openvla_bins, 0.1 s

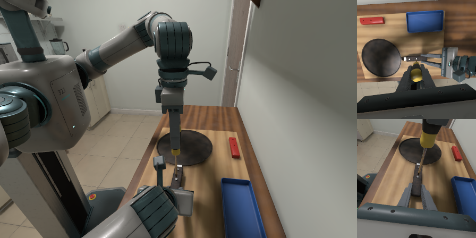R -13 228 525, 12 27 96, 99 5 -14, 29. L -8 61 478, 2 87 49, -5 49 -87, 29. Base. Camera 505, -2 -87 -49

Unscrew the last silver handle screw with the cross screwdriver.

128 128 128 128 128 128 1 128 128 128 129 164 148 0 128 128 128
